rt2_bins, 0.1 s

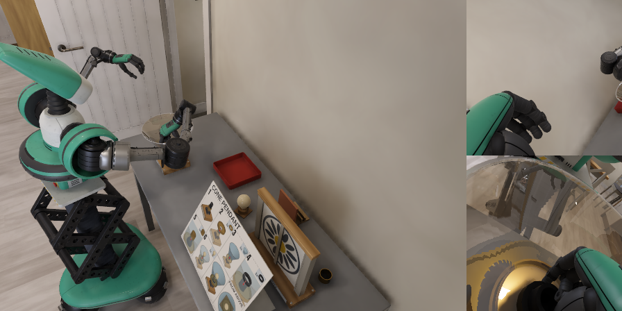R 431 -78 113, -1 1 -100, -91 42 1, 34, tips 15 11 125, 15 78 126, 6 43 73, -10 40 65, -21 39 58. L 508 263 338, 37 -51 -77, -45 63 -63, 35, tips 15 -22 124, 21 -72 125, 4 -72 125, -12 -72 121, -28 -75 109. Base. Camera -211 -1158 1141, 53 53 -66, 72 -70 2

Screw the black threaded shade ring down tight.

0 128 128 128 128 128 89 209 128 129 128 128 127 128 128 128 128 128 128 128 128 128 128 128 128 128 128 128 128 163 128 128 128 128 128 128 128 128 128 128 128 128 128 128 128 128 128 128
